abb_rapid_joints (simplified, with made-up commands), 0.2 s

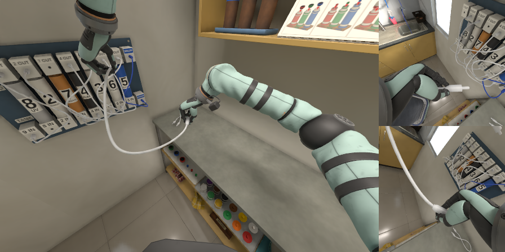R joints 85 34 -56 84 118 -82 12, 482 40 1199, -2 1 -100, 22 97 0, 0, tips 10 36 102, 15 41 103, 5 37 53. L joints 141 65 -107 95 -123 136 -41, 454 253 1404, 66 3 -75, 54 -72 44, 1, tips 10 -31 104, 19 -46 106, 4 -42 104. Torso joints 362. Base. Head 4 38. Camera 94 7 1503, 77 5 -64, 7 -100 0
T_ROB_R: MoveAbsJ [84.8,34.0,-55.6,84.2,118.4,-82.2,12.4], v10, fine, tool0;
T_ROB_R: g_MoveTo 0.0;
T_ROB_R: Set_thumb [10.2,35.8,102.5];
T_ROB_R: Set_index [14.5,40.9,103.4];
T_ROB_R: Set_middle [5.3,37.4,52.6];
T_ROB_L: MoveAbsJ [140.8,64.9,-106.6,95.4,-123.5,136.2,-40.7], v10, fine, tool0;
T_ROB_L: g_MoveTo 0.5;
T_ROB_L: Set_thumb [10.4,-31.2,103.9];
T_ROB_L: Set_index [18.7,-46.4,106.3];
T_ROB_L: Set_middle [3.8,-42.2,104.2];
Set_torso [361.7];
Set_base [0.0,0.0,0.0];
Set_head [4.0,37.9];

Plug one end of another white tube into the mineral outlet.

T_ROB_R: MoveAbsJ [84.8,34.1,-55.5,84.4,118.3,-82.2,12.6], v10, fine, tool0;
T_ROB_R: Set_thumb [18.6,57.8,91.4];
T_ROB_R: Set_index [18.8,21.7,92.2];
T_ROB_R: Set_middle [5.3,37.3,52.7];
T_ROB_L: g_MoveTo 0.0;
T_ROB_L: Set_thumb [13.5,-39.3,101.9];
T_ROB_L: Set_index [16.9,-38.7,103.0];
T_ROB_L: Set_middle [3.8,-41.2,104.0];
